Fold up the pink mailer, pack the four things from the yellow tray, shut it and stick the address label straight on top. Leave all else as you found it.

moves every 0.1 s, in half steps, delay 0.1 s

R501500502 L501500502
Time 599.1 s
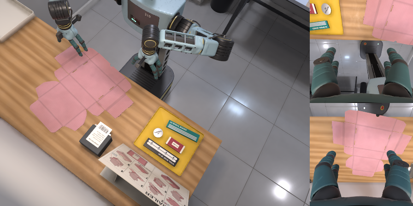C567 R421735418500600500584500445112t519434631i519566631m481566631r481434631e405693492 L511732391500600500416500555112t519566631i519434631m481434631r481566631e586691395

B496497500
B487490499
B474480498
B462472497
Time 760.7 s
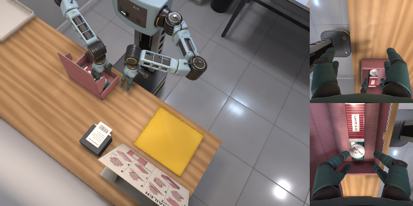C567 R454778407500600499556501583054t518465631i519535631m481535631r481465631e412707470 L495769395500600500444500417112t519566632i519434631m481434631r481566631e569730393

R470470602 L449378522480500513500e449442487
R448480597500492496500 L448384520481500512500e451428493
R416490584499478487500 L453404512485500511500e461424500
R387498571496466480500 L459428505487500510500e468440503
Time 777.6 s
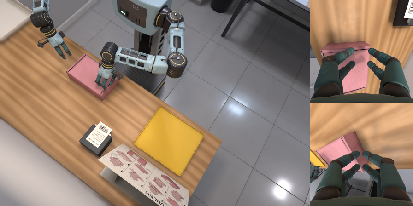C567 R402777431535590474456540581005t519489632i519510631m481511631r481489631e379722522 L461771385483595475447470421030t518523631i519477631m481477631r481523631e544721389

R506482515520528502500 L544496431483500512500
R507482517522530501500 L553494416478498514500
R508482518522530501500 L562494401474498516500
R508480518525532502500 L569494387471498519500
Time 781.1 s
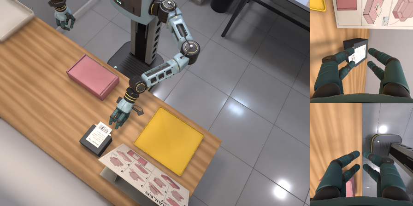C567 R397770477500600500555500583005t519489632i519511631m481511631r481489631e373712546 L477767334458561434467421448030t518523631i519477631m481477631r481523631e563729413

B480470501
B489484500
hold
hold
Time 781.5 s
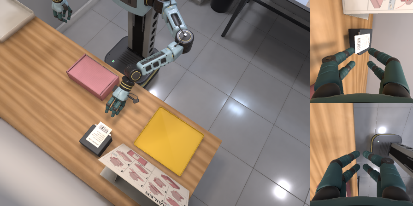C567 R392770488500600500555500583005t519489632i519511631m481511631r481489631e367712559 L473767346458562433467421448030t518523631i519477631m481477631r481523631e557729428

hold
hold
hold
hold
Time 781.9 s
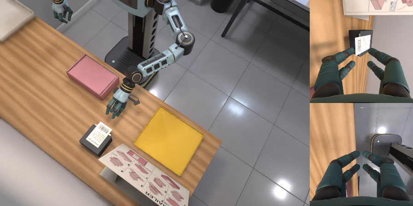C567 R393770487500600500555500583005t519489632i519511631m481511631r481489631e367712559 L473768344458562434467421448030t518523631i519477631m481477631r481523631e558729428

hold
hold
hold
hold
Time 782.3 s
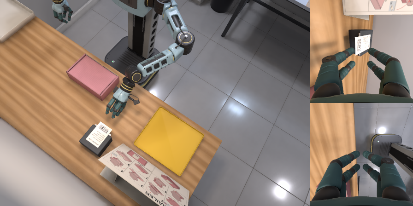C567 R393770487500600500555500583005t519489632i519511631m481511631r481489631e367712559 L473768345458562434467421448030t518523631i519477631m481477631r481523631e557729428

hold
Re499502498 Le497512499
Le496528500
Le496544500
Le497556503
Le490562502
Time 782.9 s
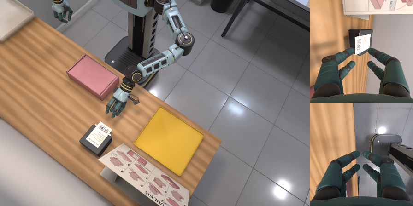C567 R393770487500600500555500583005t519489632i519511631m481511631r481489631e367712559 L473768345458562434467421448030t518523631i519477631m481477631r481523631e558732428

L501500502e489564505
Le483566505
Le479566507
L501498502e474572511
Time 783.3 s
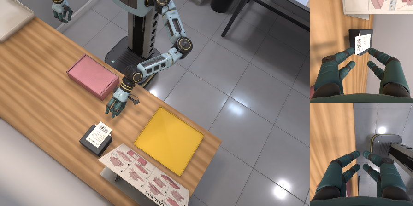C567 R393770487500600500555500583005t519489632i519511631m481511631r481489631e367712559 L473768345458562434467422448030t518523631i519477631m481477631r481523631e556742428

Le466574512
Le459578516
Le449578518
L499510498495498504500t500495500i500506500m500506500r500495500e449580524
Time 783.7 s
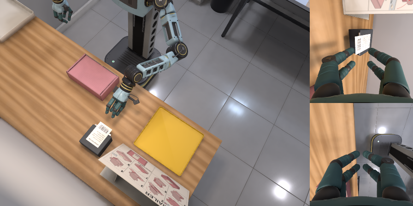C567 R393770487500600500555500583005t519489632i519511631m481511631r481489631e367712559 L473768345457562434466421448030t518523631i519477631m481477631r481523631e552754430

L494538492481498512500e472578536
L488566483466500521500r500495500e495578548
L482586479454500529500i500505499m500504499r500496499
L480584478454500529500i500501500m500501500r500499500
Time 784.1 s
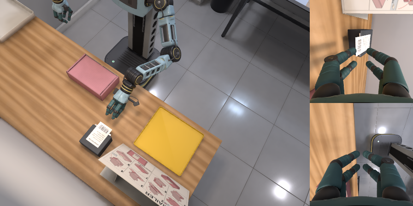C567 R393770487500600500555500583005t519489632i519511631m481511631r481489631e367712559 L472772343455555430471416454020t518519631i519482631m481482631r481519631e547766435

L474564474468502521500t500499500r500499500
L470538467
L468520461
L471510463496500502500
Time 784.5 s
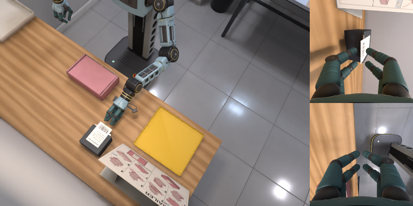C567 R393770487500600500555500583005t519489632i519511631m481511631r481489631e367712559 L469784338449534421481406471018t518517631i519483631m481483631r481517631e544775441

L478504475
hold
hold
hold
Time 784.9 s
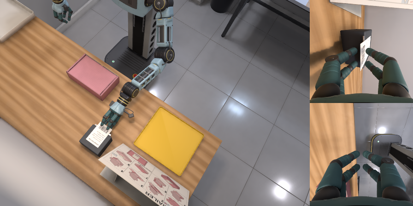C567 R393770487500600500555500583005t519489632i519511631m481511631r481489631e367712559 L465786333449533421482406472018t518517631i519483631m481483631r481517631e539773438

hold
L501498502t500498500i500503500m500503500r500498500
Lt500495500i500506500m500506500r500495500
hold
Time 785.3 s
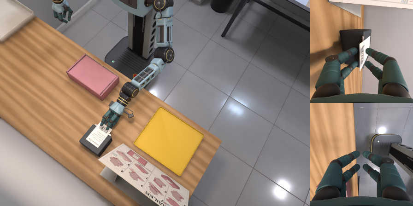C567 R393770487500600500555500583005t519489632i519511631m481511631r481489631e367712559 L465786333449533421482405473016t518516631i519484631m481484631r481516631e538773438

Lt500495500i500506500m500506500r500495500
Lt500495500i500506500m500506500r500495500
Lt500495500i500506500m500506500r500495500
Lt500495500i500506500m500506500r500495500
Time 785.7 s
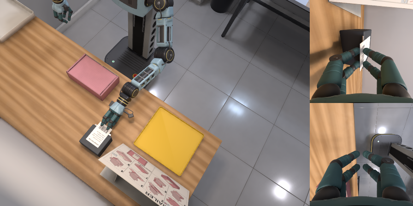C567 R393770487500600500555500583005t519489632i519511631m481511631r481489631e367712559 L465786333449533421482405473003t518510631i519491631m481491631r481511631e538773438

Lt500495500r500495500
Lt500499500i500503499m500503499r500498500
Lt500496498i500508496m500507496r500494497
hold
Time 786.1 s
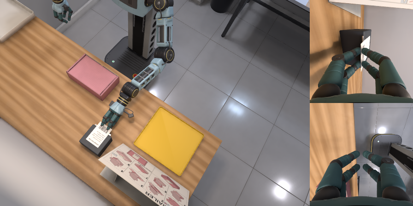C567 R393770487500600500555500583005t519489632i519511631m481511631r481489631e367712559 L465785333449533421482405473000t518508632i519493632m481493632r481508632e538773438

Li500507496
Li500506497m500506497r500494497
hold
hold
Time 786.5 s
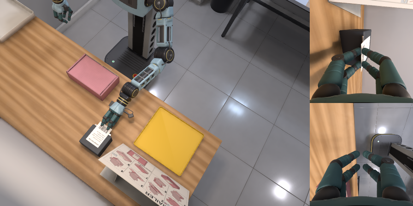C567 R393770487500600500555500583005t519489632i519511631m481511631r481489631e367712559 L465785333449533421482405473000t518508631i519494631m481494631r481508631e538773438

L502486504
L505470507502500499500
L510436513510500493500
L516406521520500487500
L516384528529500481500
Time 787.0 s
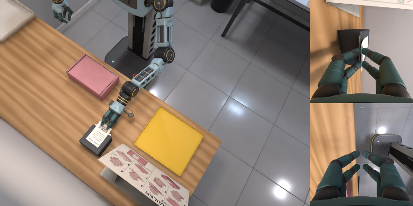C567 R393770487500600500555500583005t519489632i519511631m481511631r481489631e367712559 L465782333449534421481406471000t518507631i519495631m481495631r481508631e539772438

L516384528531500480500
L511414521523500483500
hold
hold
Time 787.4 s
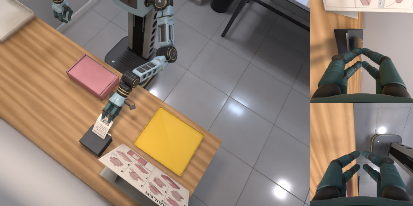C567 R393770487500600500555500583005t519489632i519511631m481511631r481489631e367712559 L468765337453550427473414458000t518507631i519495631m481495631r481508631e540763432

hold
hold
L494496542
L486494583502502499500
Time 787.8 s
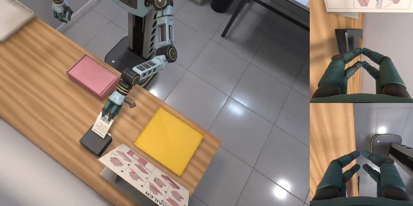C567 R393770487500600500555500583005t519489632i519511631m481511631r481489631e367712559 L468763338454553429471415456000t518507631i519495631m481495631r481508631e540762431

L479494618
L478494630
L480496631
L485496631502502499500t500496498i500505498m500505498
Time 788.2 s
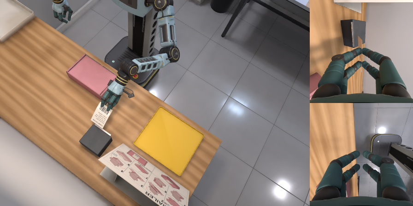C567 R393770487500600500555500583005t519489632i519511631m481511631r481489631e367712559 L465762353454553429470415456000t518507631i519495631m481495631r481508631e545766434

L489496631
L492496632504502498500
L494496633
L499496633
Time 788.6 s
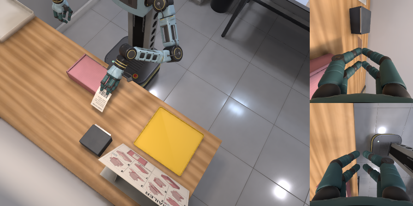C567 R393770487500600500555500583005t519489632i519511631m481511631r481489631e367712559 L463762374454554429470416455000t518507631i519495631m481495631r481508631e550769438

L501498633
L503498634504502498500
L505496633e507494497
L505496627e510474483
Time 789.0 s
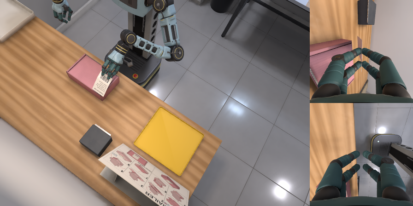C567 R393770487500600500555500583005t519489632i519511631m481511631r481489631e367712559 L462761396454555430469416455000t518507631i519495631m481495631r481508631e552772441

L505498592e509470481
hold
hold
hold
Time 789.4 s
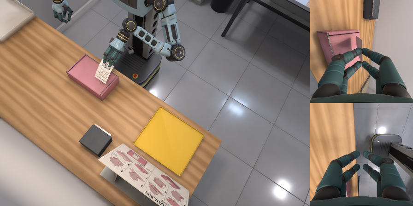C567 R393770487500600500555500583005t519489632i519511631m481511631r481489631e367712559 L463761412454555431469417454000t518507631i519495631m481495631r481508631e553768439

hold
hold
B502504500
B508515500
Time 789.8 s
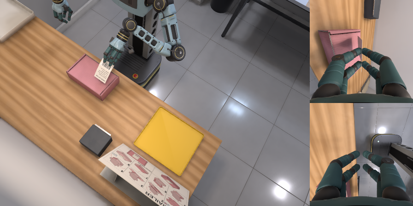C567 R393770487500600500555500583005t519489632i519511631m481511631r481489631e367712559 L463761412454556431469417454000t518507631i519495631m481495631r481508631e553768439

B515530500
B520540500
B521542500
B518534499
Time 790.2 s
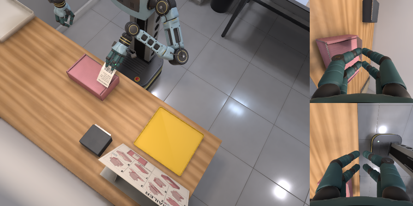C567 R398770478500600500555500583005t519489632i519511631m481511631r481489631e372712549 L468761403454556431469417454000t518507631i519495631m481495631r481508631e559768429

B510520499
hold
hold
hold
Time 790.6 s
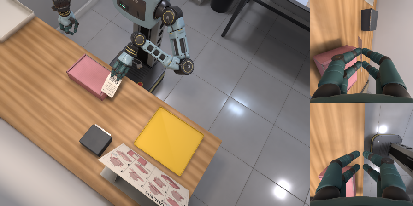C567 R404770468500600500555500583005t519489632i519511631m481511631r481489631e378712541 L474761392453556432469417454000t518507631i519495631m481495631r481508631e564768420

hold
hold
hold
hold
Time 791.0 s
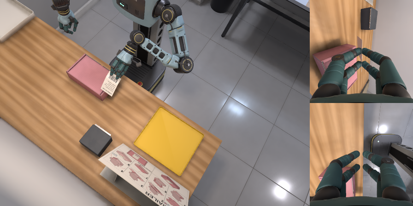C567 R403770468500600500555500583005t519489632i519511631m481511631r481489631e377712540 L473761393454556431469417454000t518507631i519495631m481495631r481508631e564768420

Lm500504499
hold
hold
R502500464 L473506523495500504500e482480479
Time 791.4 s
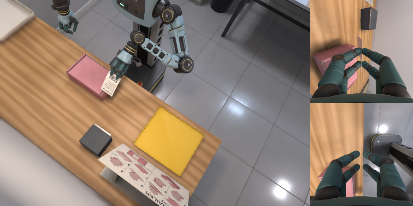C567 R403770469500600500555500583005t519489632i519511631m481511631r481489631e377712540 L473761394454556431469417454000t518507631i519495631m481494631r481507631e564768420

R501502428 L444512548492502506500e467428444
R503504396 L421518565489502509500e442372416
R503506385500502500500 L419524565489500509500e419342413
R503504381 L421526565489500509500e392342431
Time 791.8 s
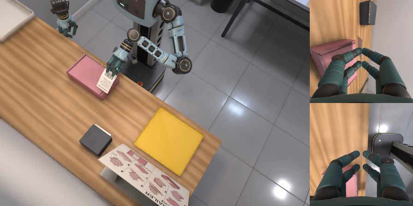C567 R403770460500600501555499583005t519489632i519511631m481511631r481489631e378710531 L466762399452552429471414457000t518507631i519495631m481494631r481508631e559760413

R504504378 L419526570488500507500e362360457
R504504374 L414524572486502508500e345386484
R505504369 L408524575486502508500e335414510
R516506375 L420534567486502508500e352438525
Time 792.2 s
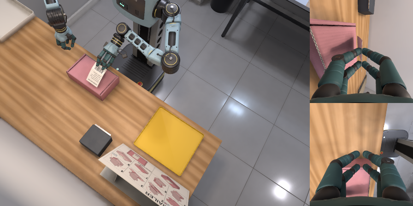C567 R404771440500600502556498583005t519489632i519511631m481511631r481489631e384709512 L451767410450543425476410464000t518507631i519495631m481494631r481507631e538737404

R544510390 L450550546488502507500e384446533
R564512411496502502500 L481556526e421450530
R569510433 L500546509500502500500e461460517
R563510449 L506530504509500496500e484468509
